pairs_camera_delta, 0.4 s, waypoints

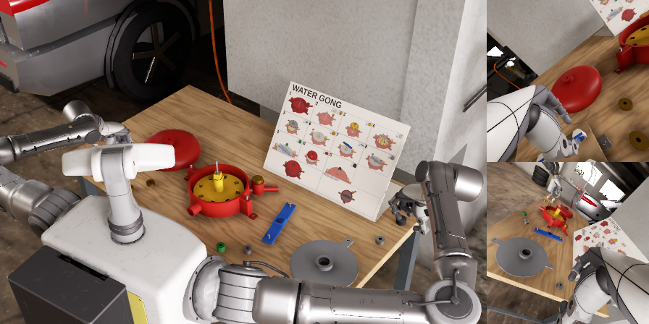R 416 159 1547, 3 78 62, -58 -49 65, 24, tips 15 23 122, 17 78 124, 7 47 80, -11 44 72. L -399 -24 1990, 4 78 62, -66 48 -57, 18, tips 14 -25 134, 17 -72 135, 7 -47 79, -11 -43 71. Base. Camera 1273, -3 -78 -62

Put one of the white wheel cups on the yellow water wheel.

R: position x=+0 y=+0 z=+0 rotation rx=-0.1 ry=+0.0 rz=+0.0 thumb thumb_x=-1 thumb_y=+0 thumb_z=+0 index index_x=+0 index_y=+0 index_z=+0 middle middle_x=+0 middle_y=+0 middle_z=+0 ring ring_x=+0 ring_y=+0 ring_z=+0 | L: position x=+2 y=+21 z=+21 grip=-2 thumb thumb_x=+0 thumb_y=-2 thumb_z=+1 index index_x=-1 index_y=-2 index_z=+1 middle middle_x=+0 middle_y=+0 middle_z=+1 ring ring_x=-1 ring_y=+0 ring_z=+1 | base forward=+0 left=+0 turn_left=+0.0
